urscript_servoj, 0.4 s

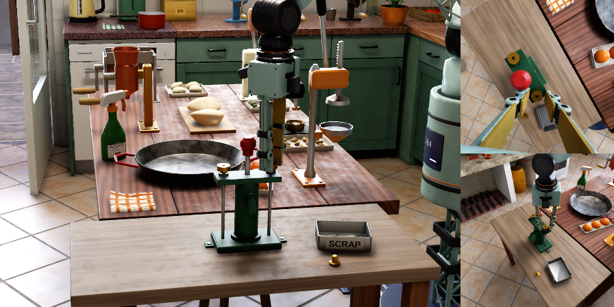R joints -31 45 91 0 45 69, 763 433 980, 0 0 -100, -62 -78 0, 44. Torso joints 160. Camera 1190 2127 1562, -18 -93 -31, -98 18 1
servoj([-0.5332, 0.7773, 1.5828, 0.0011, 0.7817, 1.2046])
rq_move(192)
set_torso([0.160])

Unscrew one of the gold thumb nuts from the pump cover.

servoj([-0.5338, 0.7758, 1.5842, -0.0024, 0.7824, 1.2076])
rq_move(234)
